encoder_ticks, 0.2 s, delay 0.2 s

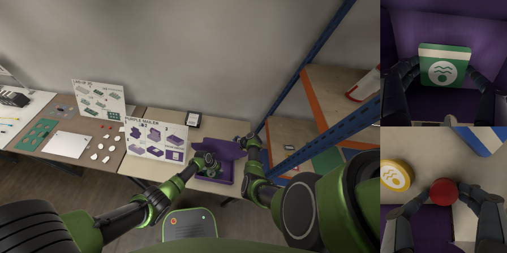R joints 26 14 58 41 -88 72, 477 -332 20, -7 7 -99, -25 -97 -5, 58, tips 0 -38 146, 12 37 146, -12 37 147. L joints -46 16 55 41 -55 99, 388 -180 23, 5 -2 -100, -29 -96 0, 86, tips 0 52 145, 12 -52 147, -12 -52 147. Torso joints 817. Base. Head -6 56. Camera 104 -10 991, 56 -6 -83, -10 -99 0
2348,2204,2706,2514,1049,2869,58,0,-38,146,12,37,146,-12,37,147,1522,2234,2679,2517,1422,3172,86,0,52,145,12,-52,147,-12,-52,147,817,0,0,2048,1980,2684

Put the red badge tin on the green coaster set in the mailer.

2348,2205,2704,2515,1049,2868,34,0,-27,144,12,28,146,-12,29,146,1522,2233,2680,2516,1422,3172,98,0,59,145,12,-58,147,-12,-58,147,817,0,0,2048,1981,2684
